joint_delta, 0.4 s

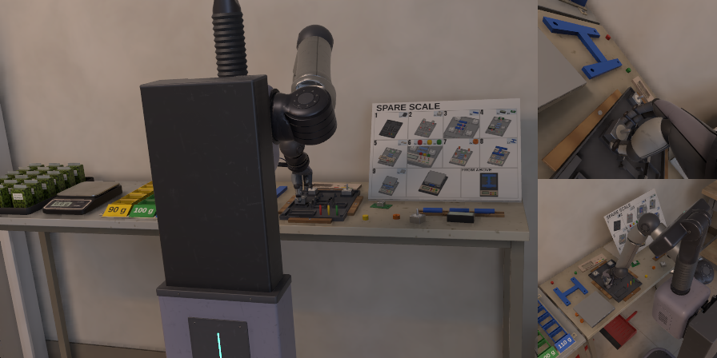R joints 125 -6 22 112 46 33 -36, 484 -9 33, 0 0 -100, 100 -1 0, 25, tips 13 20 104, 20 57 105, 6 58 105, -8 36 47. Torso joints 766. Base. Camera -1205 -491 550, 92 31 -25, 30 -95 -8

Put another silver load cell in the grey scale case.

R489502496495500506507485t501515496i499492498m500493498r500500500 B500500500
